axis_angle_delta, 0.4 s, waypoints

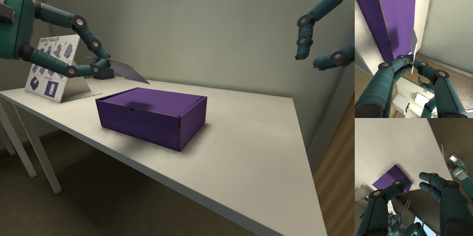R 470 -232 193, 19 35 -92, -86 -40 -33, 19, tips 0 -17 143, 12 19 145, -12 19 145. L 478 138 190, 59 -70 -40, 39 -19 90, 0, tips 0 6 146, 12 -6 146, -12 -9 146. Base. Head 0 24. Camera 194 0 200, 91 0 -41, 0 -100 0

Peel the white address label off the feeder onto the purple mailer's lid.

right position: -0.1 0.0 0.0; rotation: 0.54 -0.84 0.04 0.3; gripper: 0.0; thumb: 0.0 1.6 -0.6; index: 0.0 -1.4 -0.4; middle: 0.0 -1.4 -0.4
left position: 1.8 -5.2 -0.7; rotation: 0.05 -0.16 0.98 0.1; thumb: 0.0 -0.9 -0.4; index: 0.0 0.8 -0.4; middle: 0.0 0.6 -0.3
base: 0.0 0.0 0.0
